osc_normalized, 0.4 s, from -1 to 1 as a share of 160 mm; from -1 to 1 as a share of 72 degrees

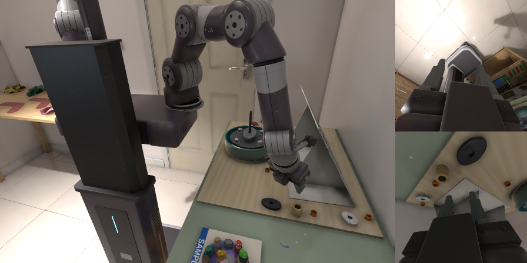R -36 -549 895, 38 -28 -88, 61 79 1, 36. L 294 356 1006, 0 0 -100, 58 -82 0, 66. Base. Camera -603 -441 1367, 84 27 -47, 28 -96 -6

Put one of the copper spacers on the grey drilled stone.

[-0.146, -0.361, -0.129, -0.030, -0.026, -0.307, 0.24, -0.002, 0.000, 0.001, 0.001, -0.001, 0.000, -0.40, 0.000, 0.000, 0.000]
